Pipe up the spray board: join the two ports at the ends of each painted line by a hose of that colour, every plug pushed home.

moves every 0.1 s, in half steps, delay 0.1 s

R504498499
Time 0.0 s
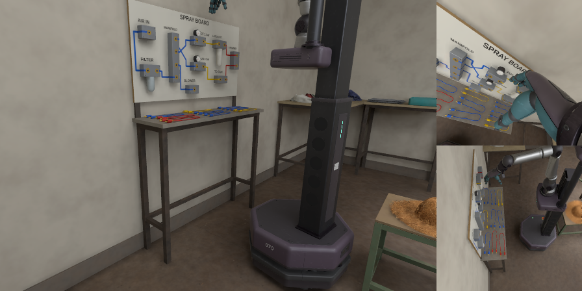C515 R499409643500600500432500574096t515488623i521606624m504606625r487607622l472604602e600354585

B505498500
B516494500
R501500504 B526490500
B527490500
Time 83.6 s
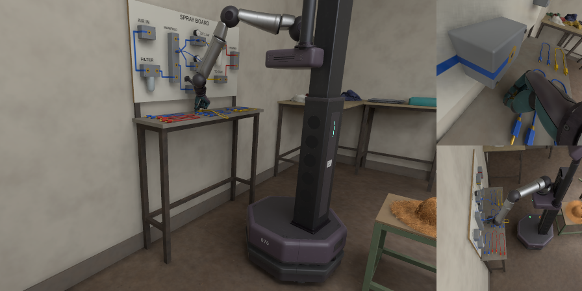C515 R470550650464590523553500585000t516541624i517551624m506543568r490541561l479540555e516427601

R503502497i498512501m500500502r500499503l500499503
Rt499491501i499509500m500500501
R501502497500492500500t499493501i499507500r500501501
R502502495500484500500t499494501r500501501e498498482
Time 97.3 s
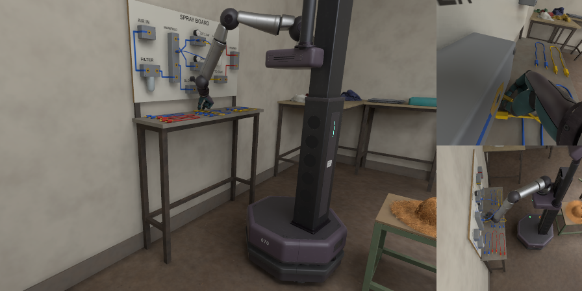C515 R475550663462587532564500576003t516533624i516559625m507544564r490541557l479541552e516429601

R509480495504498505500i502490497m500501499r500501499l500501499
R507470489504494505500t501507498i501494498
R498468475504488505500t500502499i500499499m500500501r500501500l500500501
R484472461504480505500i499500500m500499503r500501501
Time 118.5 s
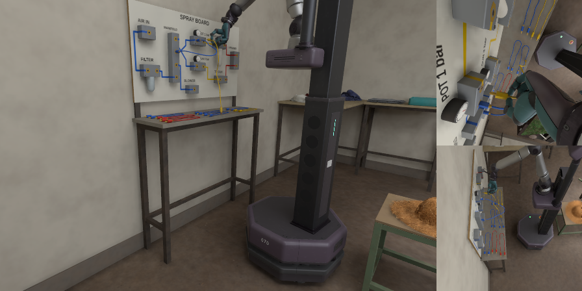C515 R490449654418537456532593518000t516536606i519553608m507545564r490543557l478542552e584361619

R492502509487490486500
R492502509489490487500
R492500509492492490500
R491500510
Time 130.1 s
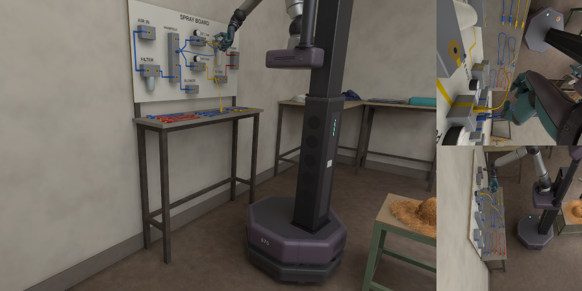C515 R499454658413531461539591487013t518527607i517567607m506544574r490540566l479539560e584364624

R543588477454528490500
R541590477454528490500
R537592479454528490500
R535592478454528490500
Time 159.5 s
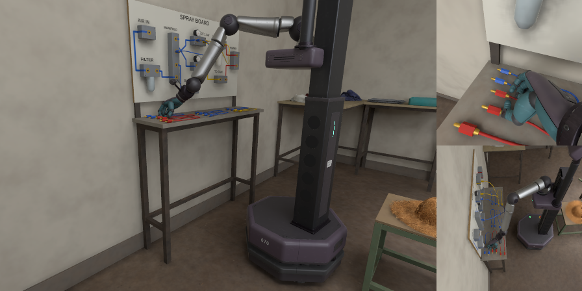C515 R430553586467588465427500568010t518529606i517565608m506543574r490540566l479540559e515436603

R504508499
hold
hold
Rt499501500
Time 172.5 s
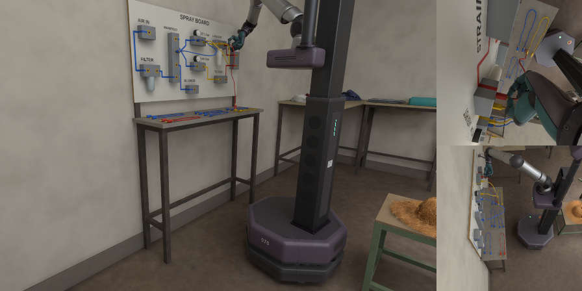C515 R515450698414521453523597501000t513536606i519551608m506545562r490543556l478542551e554386636

R502498499t504493501i498514499m500499509r500498506l500499505
R505498502t504490503i498516500m500499506l500499504
R508500504t503489503i497515501m500500506r500500503
R513494506t504491502i499505501m500500502r500500502l500500502
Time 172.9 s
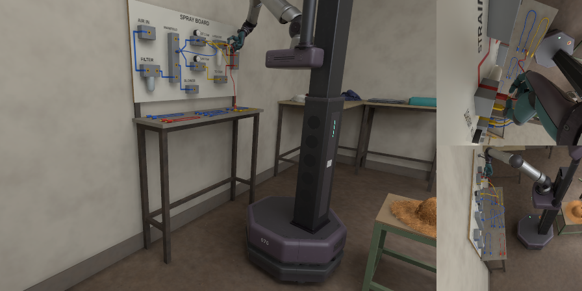C515 R515450699414521453524597501008t515531606i518565607m506544570r490541562l478540556e555384635

R518492509t503496499m500500504r500500502l500500502
R531492510t500501498i500498500r500500502
R542490513498500501500t499503499r500500502
R545494508494506500500r500500502l500499501
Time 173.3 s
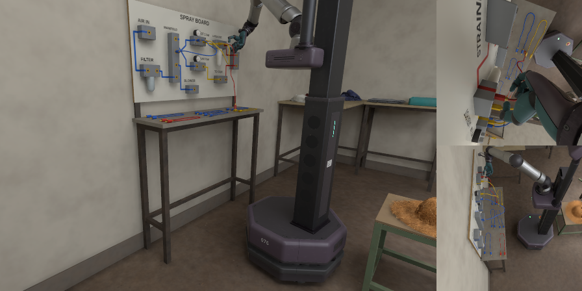C515 R518449700414521453524597501015t518525606i517567608m506544574r490540564l478540558e556384636

R540498501490512501500
R539508491484520501500e505498502
R542520486477526501500
R544534481470532500500l501500500
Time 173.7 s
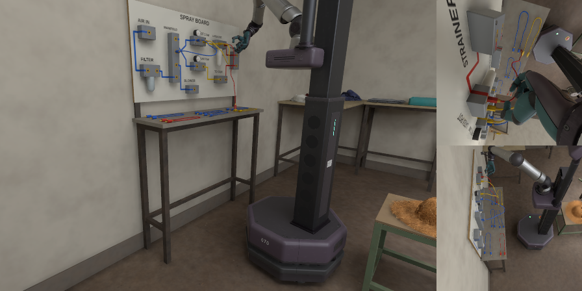C515 R524449701412519456523597496013t518527607i517567608m507544575r490540566l478539559e558384638

R543548479465534497500
R543560477462534494500
R541568477459534493500
R536574477459534491500
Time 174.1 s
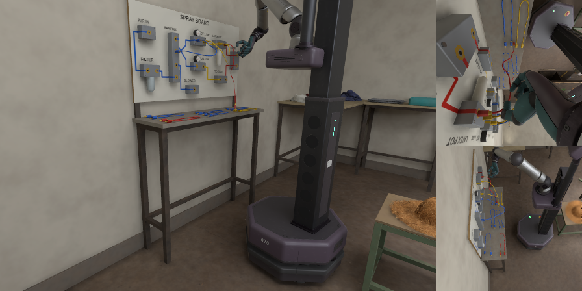C515 R530455699406514470522594475013t518528607i517567608m507544575r490540566l479539559e559384639

R535578478458532489500
R531582479456532490500e512526534
R528584478456530488500e513530538
R526586478456530488500e509538539
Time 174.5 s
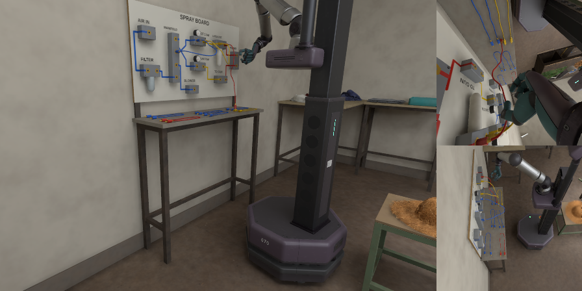C515 R536469696402514486519583448013t518528606i517567608m507544575r490540566l479539559e559388643

R524590477456528488500
R522592478456528488500
R520594478456528488500
R520596478454528488500e516554547
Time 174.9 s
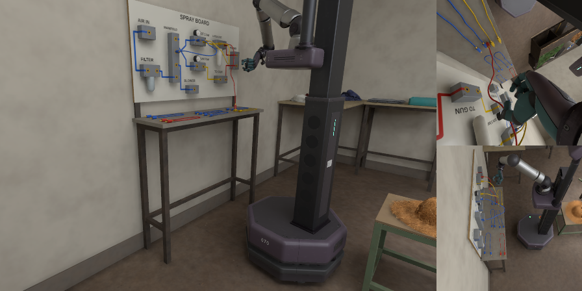C515 R539483693402518498514567427013t518528606i517567608m507544575r490540566l479539559e560395649

R518598479454526488500e523556549
R516600480454526490500e523562549
R514600478454526490500e516572547
R512602479454526490500e513580544
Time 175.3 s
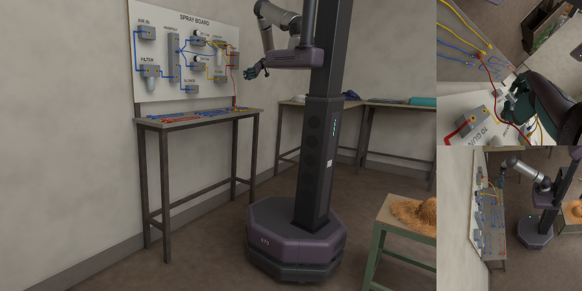C515 R542497691403524505507548413013t518528606i517567608m507544575r490540566l479539559e563403657

R509604478452526491500e512588542
R507606478453526493500e516592539
R503606478454528495500e517596537
R499608477454528495500e520600533
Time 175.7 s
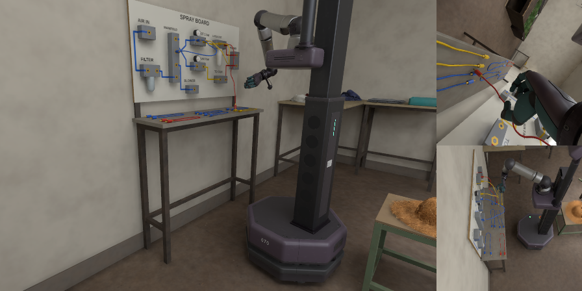C515 R543516688406532513494522403013t518528606i517567608m507544575r490540566l479539559e565416664

R495608479454528497500e522600528
R487602479455524499500e523602524
R479592482460522501500e520592516
R471570484467518503500e512574511
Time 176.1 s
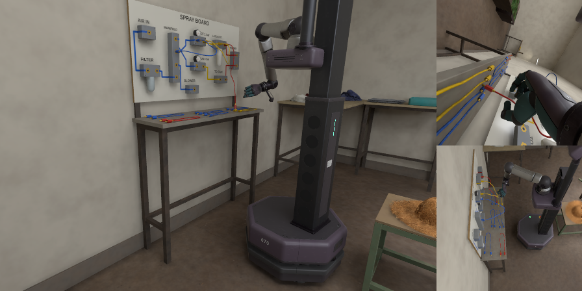C515 R542533685409537517480497402013t518528606i517567608m507544575r490540566l479539559e569432669

R466550488475514502500
R474528492484508501500
R485514494492504501500
hold
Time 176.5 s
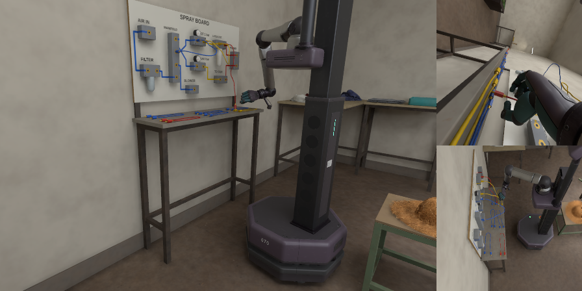C515 R538540683410539519474484405013t518528606i517567608m507544575r490540566l479539559e570442670

hold
hold
R488500496504500499500
R478502491507500496500
R468502488509500495500
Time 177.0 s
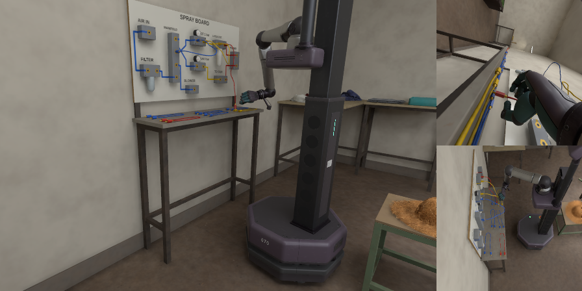C515 R537541683410539519473483405013t518528606i517567608m507544575r490540566l479539559e570443670

R466502488511500494500
R466502495
R468500500
R473500503
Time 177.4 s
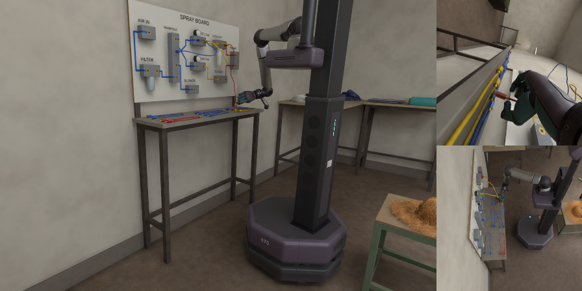C515 R532542682411540521473489404013t518528606i517567608m507544575r490540566l479539559e566441668

R480498503
R488498502
hold
hold
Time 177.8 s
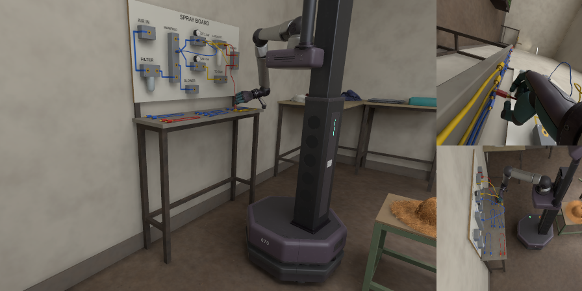C515 R528542683411540521473490404013t518528606i517567608m507544575r490540566l479539559e565440668

hold
hold
Rt500505500i501495500
hold
Ri501495500
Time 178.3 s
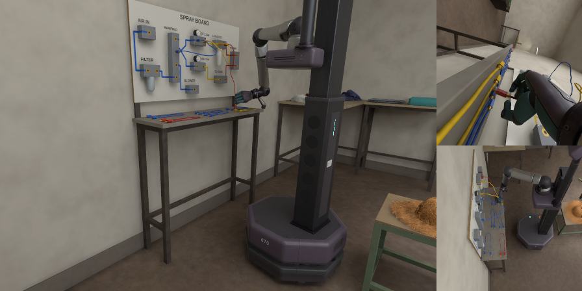C515 R528542683411540521473490404009t518530607i518564608m507544575r490540566l479539559e565440668

Ri500495500
Rt500501500i500495500
Rt500502500i500495500
Rt500503500i501495500
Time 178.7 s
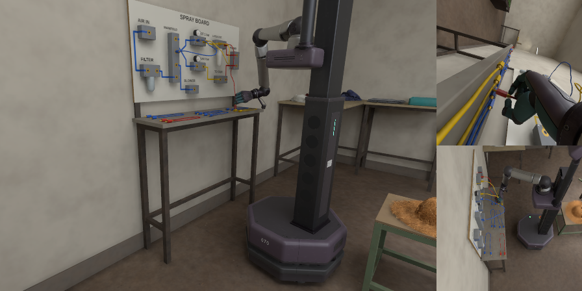C515 R528542683411540521473490404003t518533607i518559608m507544575r490540566l479539559e565440668

Rt500503500i501495500
Rt500503500i501495500
Rt500501499i500498499m500500499
Rt501506496i501494496m500500497r500500498l500500498
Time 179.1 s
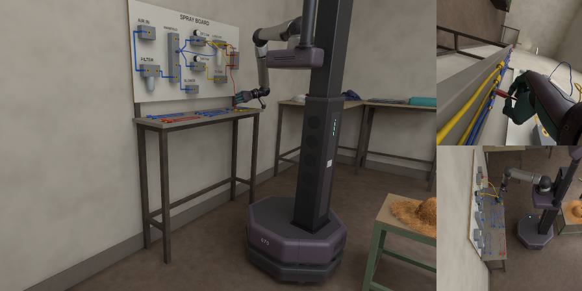C515 R528542683411540521473489404000t517535607i519554609m507544575r490540566l479539559e565440668

Rt501510494i502490494r500500497
Ri502490494m500500497l501500497
R499496498m500500497r500500497
R500488500m500500497r500500497l501501498
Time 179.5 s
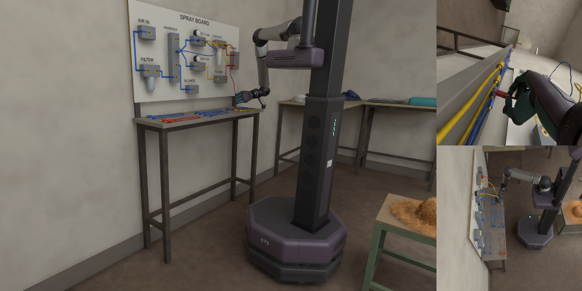C515 R528542683411540521473489404000t518536606i519553607m507544571r490540563l479539557e565440668

R500476500m500500497r500500497l500500498
R502466499m500500497r500500497l500500498e492470494
R502458499e492466494
R502462499m500500497r500501497l500501498e491466492
